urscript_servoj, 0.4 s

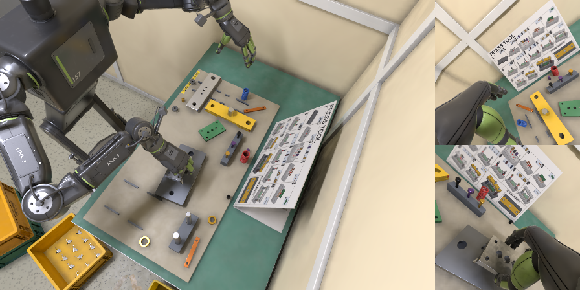R joints 65 36 -76 115 37 -84 69, 483 -86 107, -1 0 -100, 100 10 -1, 51, tips 15 13 125, 24 79 125, 6 79 125, -10 43 56, -22 42 51. L joints 63 55 -32 114 60 -101 39, 488 291 292, 0 0 -100, -100 0 0, 96, tips 15 12 123, 21 -106 124, 4 -106 125, -13 -107 122, -28 -104 102. Torso joints 474. Base. Camera 719 -380 972, -16 44 -88, 89 46 7
servoj([1.1361, 0.6246, -1.3222, 2.0023, 0.6503, -1.4685, 1.2081]) # right
rq_move(119) # right
set_thumb([0.015, 0.013, 0.125]) # right
set_index([0.024, 0.079, 0.125]) # right
set_middle([0.006, 0.079, 0.125]) # right
set_ring([-0.010, 0.043, 0.056]) # right
set_little([-0.022, 0.042, 0.051]) # right
servoj([1.0951, 0.9537, -0.5560, 1.9908, 1.0531, -1.7657, 0.6745]) # left
rq_move(0) # left
set_thumb([0.015, 0.012, 0.123]) # left
set_index([0.021, -0.106, 0.124]) # left
set_middle([0.004, -0.106, 0.125]) # left
set_ring([-0.013, -0.107, 0.122]) # left
set_little([-0.028, -0.104, 0.102]) # left
set_torso([0.474])
set_base([0.000, 0.000, 0.0000])

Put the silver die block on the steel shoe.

servoj([1.1397, 0.6005, -1.3215, 1.9810, 0.6460, -1.4704, 1.2077]) # right
rq_move(158) # right
set_thumb([0.019, 0.059, 0.109]) # right
set_index([0.022, 0.055, 0.120]) # right
set_middle([0.005, 0.056, 0.118]) # right
set_little([-0.021, 0.041, 0.051]) # right
servoj([1.0936, 0.9553, -0.5549, 1.9926, 1.0541, -1.7652, 0.6752]) # left
